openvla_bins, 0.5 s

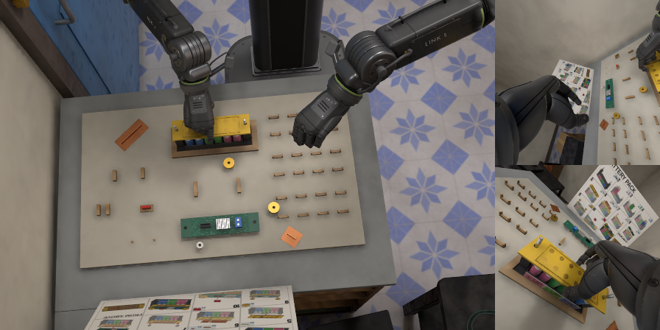R -84 -84 1381, 8 33 94, 7 94 -34, 30, tips 13 9 104, 13 65 105, 5 37 53, -9 35 47, -18 35 43. L 113 -54 1156, -5 50 86, 80 -50 33, 11, tips 12 -23 105, 13 -56 106, 5 -37 62, -8 -34 55, -18 -33 50. Base. Camera 1364, -6 -32 -95

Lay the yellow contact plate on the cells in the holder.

128 129 130 128 128 128 110 128 115 129 127 140 130 128 128 128 128 127 128 128 128 128 128 128 128 128 128 128 35 128 128 128 128 128 128 128 128 128 128 128 128 128 128 128 128 128 128
